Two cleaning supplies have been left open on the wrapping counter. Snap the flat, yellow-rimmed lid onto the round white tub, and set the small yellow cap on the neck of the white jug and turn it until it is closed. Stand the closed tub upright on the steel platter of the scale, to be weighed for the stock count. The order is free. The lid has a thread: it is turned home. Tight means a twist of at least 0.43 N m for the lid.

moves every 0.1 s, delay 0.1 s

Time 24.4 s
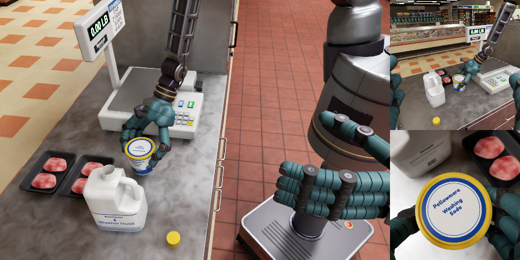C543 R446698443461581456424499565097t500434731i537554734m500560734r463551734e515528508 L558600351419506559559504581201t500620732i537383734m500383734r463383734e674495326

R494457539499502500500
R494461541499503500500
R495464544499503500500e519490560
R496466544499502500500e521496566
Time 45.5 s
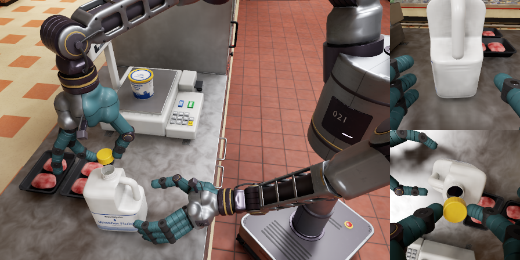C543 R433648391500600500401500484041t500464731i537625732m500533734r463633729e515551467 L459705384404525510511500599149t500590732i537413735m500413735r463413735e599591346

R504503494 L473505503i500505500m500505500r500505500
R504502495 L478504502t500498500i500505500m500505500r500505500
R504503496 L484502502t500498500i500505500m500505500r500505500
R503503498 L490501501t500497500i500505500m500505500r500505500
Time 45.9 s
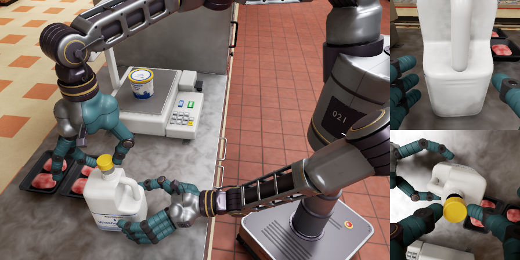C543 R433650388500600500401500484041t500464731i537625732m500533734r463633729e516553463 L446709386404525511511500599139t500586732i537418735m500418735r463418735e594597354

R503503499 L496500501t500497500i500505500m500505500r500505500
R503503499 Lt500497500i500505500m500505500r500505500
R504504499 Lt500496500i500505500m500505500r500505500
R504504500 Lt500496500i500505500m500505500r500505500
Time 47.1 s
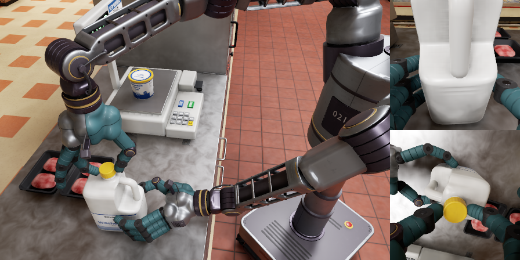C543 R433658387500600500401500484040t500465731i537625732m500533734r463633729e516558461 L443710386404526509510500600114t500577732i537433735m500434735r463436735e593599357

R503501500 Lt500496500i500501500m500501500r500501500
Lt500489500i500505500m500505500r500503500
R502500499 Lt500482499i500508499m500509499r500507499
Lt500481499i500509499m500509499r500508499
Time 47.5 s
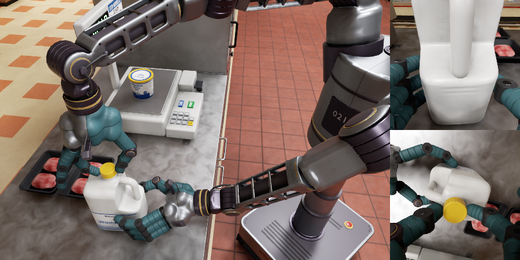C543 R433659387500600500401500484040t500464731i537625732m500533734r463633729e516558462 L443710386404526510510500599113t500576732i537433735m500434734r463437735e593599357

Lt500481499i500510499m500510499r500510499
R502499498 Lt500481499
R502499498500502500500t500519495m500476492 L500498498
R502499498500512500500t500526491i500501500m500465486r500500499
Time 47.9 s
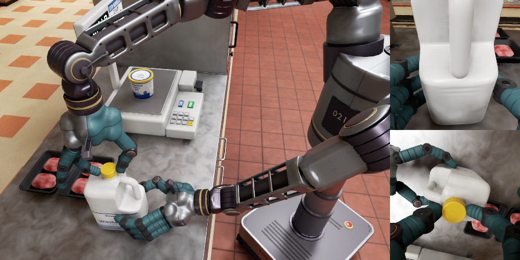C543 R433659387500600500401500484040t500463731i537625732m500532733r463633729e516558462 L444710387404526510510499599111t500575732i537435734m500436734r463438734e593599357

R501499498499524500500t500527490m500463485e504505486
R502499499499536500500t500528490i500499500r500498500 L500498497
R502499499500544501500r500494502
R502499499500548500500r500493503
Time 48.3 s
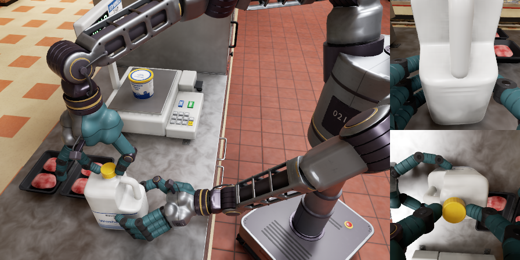C543 R433659387500600500401500515040t500463731i537625732m500531733r463632729e517557461 L444710387404526511511499599111t500575732i537435734m500436734r463438734e593599357

R502499498499549500500
R502499499499549500500r500496502
R502499499499549500500e503503488
R502499498499549500500
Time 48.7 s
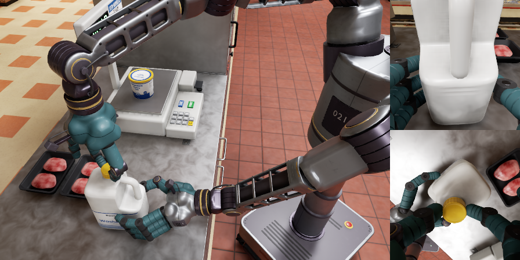C543 R433659388500600501434500576040t500464731i537624732m500531733r463626731e517556461 L444710387404526511511499599111t500575732i537435734m500436734r463438734e593599357

R502499498499549500500
R503499498499549500500
R503498498499549501500 L499498497499499500500
R503498497499548501500
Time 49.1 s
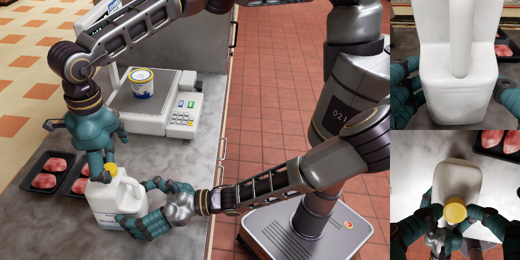C543 R433660388501600501500499600039t500465731i537624732m500533733r463624732e517554460 L444710387404526511511499599111t500575732i537435734m500436734r463438734e593599357

R503498496499548500500
R504498496499548500500
R505498496499549501500
R505498496499549501500
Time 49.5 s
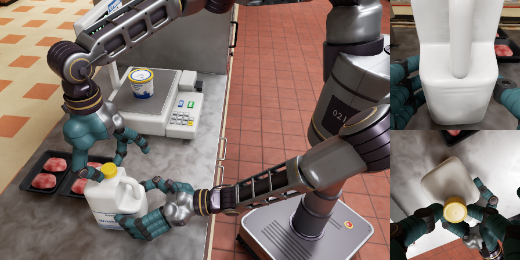C543 R433660388501600501565499576039t500465731i537624732m500533733r463624732e517553460 L443710387404526511511499599111t500575732i537435734m500436734r463438735e593598357

R506498496499548500500 L502498497
R506498496499549500500
R506499496500550501500
R506499496500550501500
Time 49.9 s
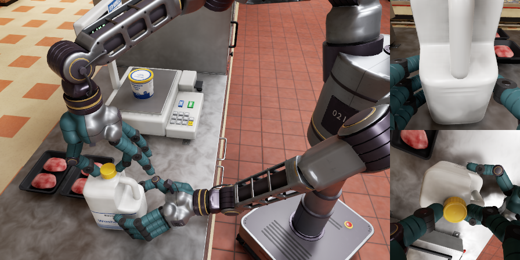C543 R433660388501600500599499514039t500465731i537624732m500532733r463624732e517552460 L443710387404526510511499599111t500575732i537435734m500436734r463438735e593599357

R506498495499550500500
R505499496499548500500e504507485
R505499496500545500500
R505498495500538500500
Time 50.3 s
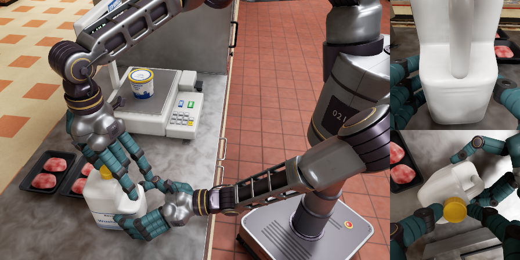C543 R433660388500600500578500438039t500465731i537624732m500532733r463624732e518549458 L443710387404526511511499599111t500575732i537435734m500436734r463438735e593599357

R505498496500531500500
R505498496500526500500
R506498497500523500500
R506498496499520500500
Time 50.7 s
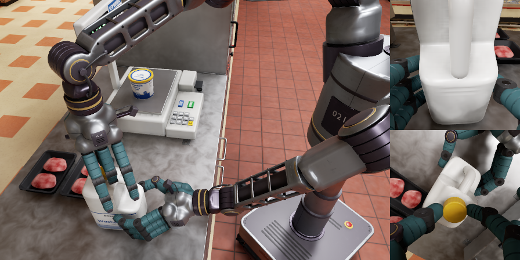C543 R433660388500600500547500412039t500464731i537624732m500532733r463624732e519549457 L443709387404526511511498599111t500575732i537435734m500436734r463438735e593599357

R505498496499518500500
R505498496500516500500
R505498496500514500500
R505498496499512500500
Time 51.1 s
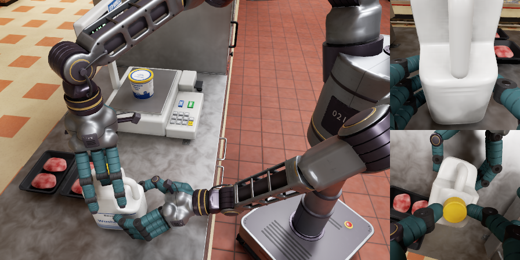C543 R433660388500600500521500402039t500464731i537624732m500532733r463624732e519549457 L443709387404526511511498599111t500575732i537435734m500436734r463438735e593599357

R505498497499510500500 L504499497
R505498497500509500500
R505498497500510500500
R504498496499510500500
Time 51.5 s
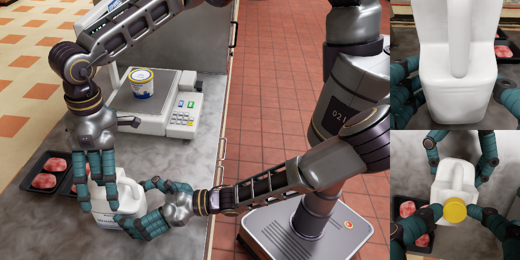C543 R433660387500600500507500400039t500464731i537624732m500532733r463624732e519549456 L443709387404526511511498599111t500575732i537435734m500436734r463438735e593599357

R503498500500497500500 L501498500500500500500
hold
L501498499
hold
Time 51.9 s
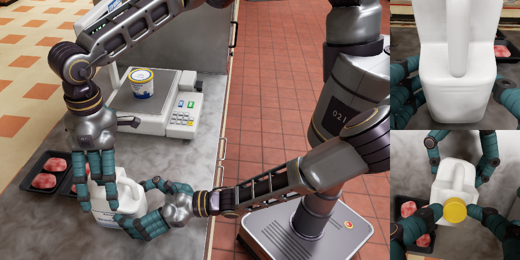C543 R433660388500600501508501400039t500464731i537624732m500532733r463624732e519549456 L443709387404526513513498599110t500574732i537435734m500436734r463438735e593598357

hold
R505498497500503500500
R505498497500505500500
R505498497499506501500
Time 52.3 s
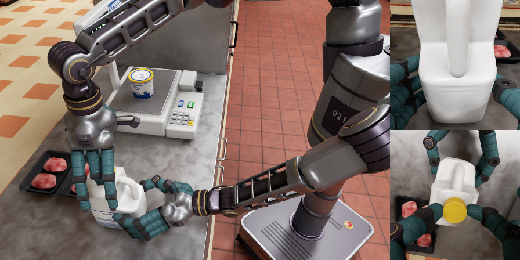C543 R433660388500600501505501400039t500464731i537624732m500532733r463624732e519549456 L443709388404526513513498599110t500574732i537435734m500436734r463438735e593598357

R505498497499506501500
R505498498500506500500
R505498496500505499500
R505498496499504500500
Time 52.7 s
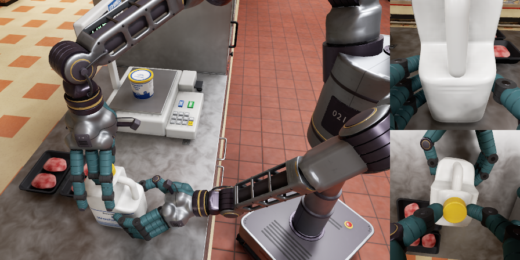C543 R433660388499600501499501400039t500464731i537624732m500532733r463624732e519548457 L443709388404526514514498599110t500574732i537435734m500436734r463438735e593598357

hold
hold
R505499497
R503498500500500500500
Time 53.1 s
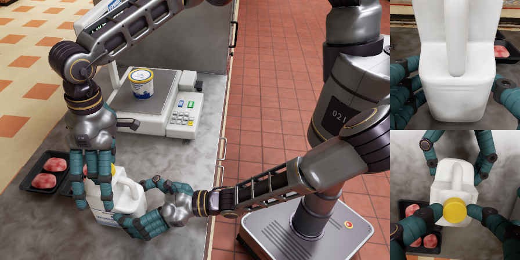C543 R433660388499600501497501400039t500464731i537624732m500532733r463624732e519548457 L443709388404526514514498599110t500574732i537435734m500436734r463438735e593598357

hold
hold
hold
hold
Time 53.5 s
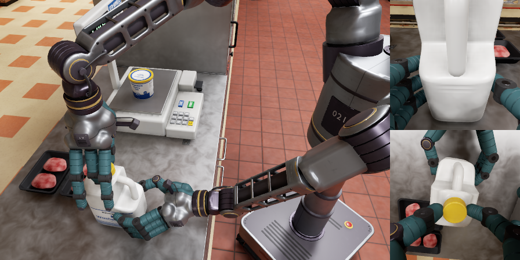C543 R432660389499600501498501400039t500464731i537624732m500532733r463624732e519548457 L443709388404526514514498599110t500574732i537435734m500436734r463438735e593598357

R506498496500503500500t500517494m500475491
R507498494500505500500t500504499m500494499
R507498494499505500500t500499500m500501500
Rt500499500m500502500
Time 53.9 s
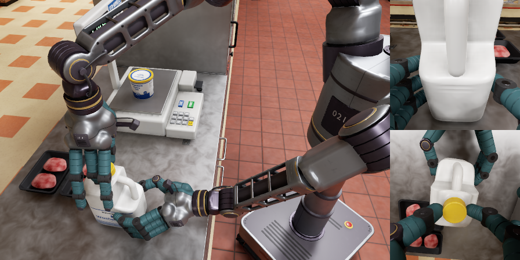C543 R432660389499600501496501400040t500463731i537624732m500532734r463624732e519548457 L443709388404526514514498599110t500574732i537435734m500436734r463438735e593598357

R504499498500503500500m500503500
Rt500500499m500503500 Lt500486500i500507500m500507500r500507500
R505498497500502500500t500496499i500513494m500507500r500513493 Lt500495500i500502500m500502500r500502500
R504498498499503500500t500489500i500526486m500513501r500522488 Lt500501500i500499500m500499500r500499500
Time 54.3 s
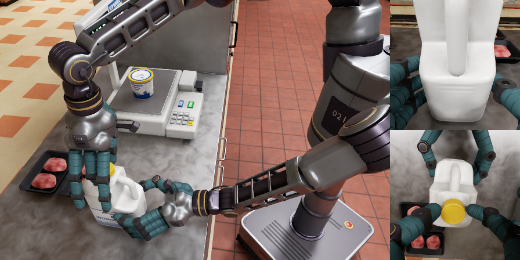C543 R433660388500600501492501400047t500459732i537624732m500535734r463624732e519549456 L443709388404526513513498599110t500575732i537435735m500436734r463438735e593598357

R504498499499503500500t500482500i500526485m500517501r500522488 Li500498500m500498500r500498500
R503497500500503500500t500478499i500524484m500519501r500521486 Lt500501500i500497500m500497500r500497500
R503494499500502500500t500479498i500516488m500514500r500518487 Li500496500m500496500r500497500
R503492500t500492500i500511491r500515488 Lt500503500i500492500m500492500r500492500
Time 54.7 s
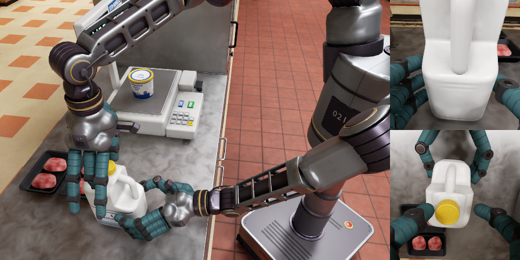C543 R433660387500600501489500401081t500442732i537652716m500552735r463648719e519548456 L443710387404526512512499599116t500579732i537434735m500435734r463437735e593598357

R503488501t500501501m500504500 L501496498t500508500i500487500m500486500r500484500
R503484501t500505501i500503497r500505496 Lt500516500i500483500m500482500r500480500
R503480501 Lt500519500i500482500m500481500r500480500
R504476501t500502500 Lt500514500i500484500m500484500r500483500
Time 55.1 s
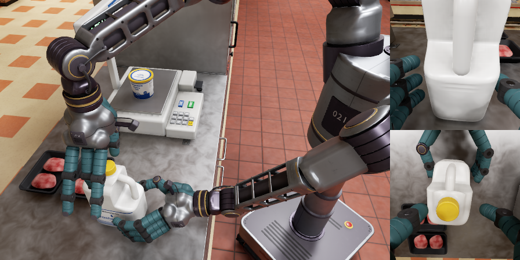C543 R433656387500600501488500401097t500435732i537663708m500560735r463663707e519546457 L443709386404526512512499599137t500587732i537421735m500421735r463422735e593598357

R506474502 Lt500506500
R510474504 Lt500500501
R516474508 L510495500t500499500
R521475511 L520492499t500499500
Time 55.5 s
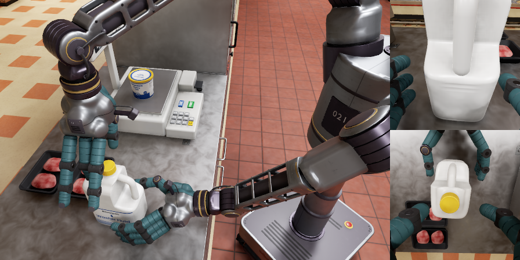C543 R434647388499600500488500401096t500436732i537664707m500560735r463664706e520538460 L443709386404526512512498599164t500599732i537406735m500406735r463405735e593598357

R525476513 L533489496
R526480513 L543487495
R521485511 L549485494
R514490507 L549485494
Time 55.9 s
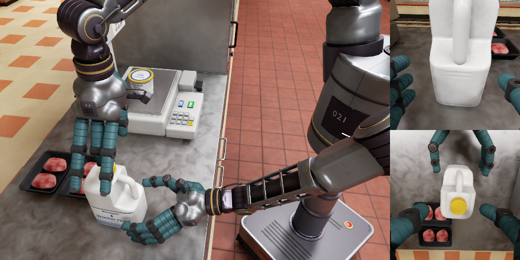C543 R443639393498600500488500401096t500436732i537664707m500560735r463664706e521522470 L455706385404526511511499599163t500597732i537406735m500406735r463405735e597591349

R507494503 L542488495
R503498501 L534490496
L524492497
L517494498
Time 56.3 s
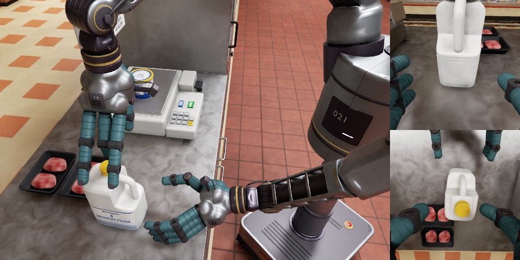C543 R446636395499600500488500401096t500436732i537664707m500560735r463664707e522518474 L472701383404527511511499599163t500597732i537406735m500406735r463405735e603583339

L509496499
Le505508497
hold
L502498500
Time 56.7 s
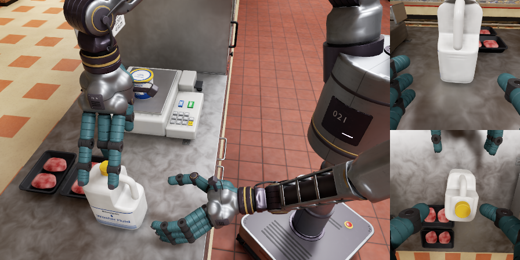C543 R447636395500600501488500401096t500436732i537664707m500560735r463664707e522519473 L476700383404526511511499599163t500597732i537406735m500406735r463405735e606582336

hold
hold
hold
R501497501 L502498500
hold
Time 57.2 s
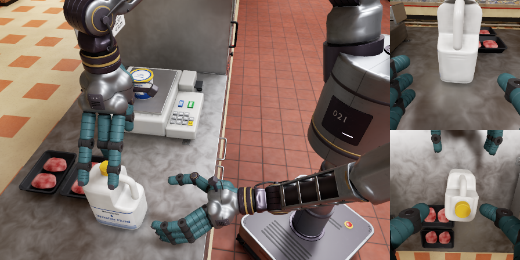C543 R446636395500600501488501401096t500436732i537664707m500560735r463664707e522519473 L477700383404526512512499599163t500597732i537406735m500406735r463405735e606582336

hold
hold
hold
hold
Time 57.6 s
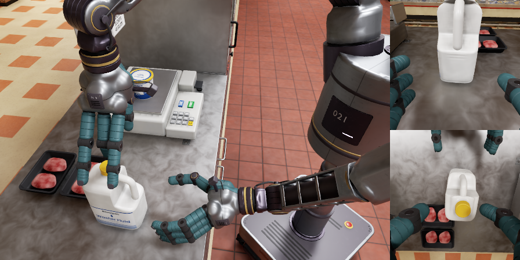C543 R446636395500600501488500401096t500436732i537664707m500560735r463664707e522519473 L477700383404526512512499599163t500597732i537406735m500406735r463405735e607582336

hold
hold
hold
hold
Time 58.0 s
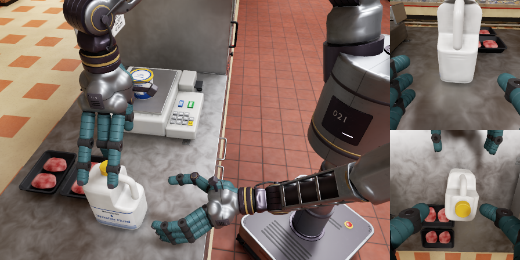C543 R446636395500600501488501401096t500436732i537664707m500560735r463664707e522519473 L477700383404526512512499599163t500597732i537406735m500406735r463405735e606582336

done
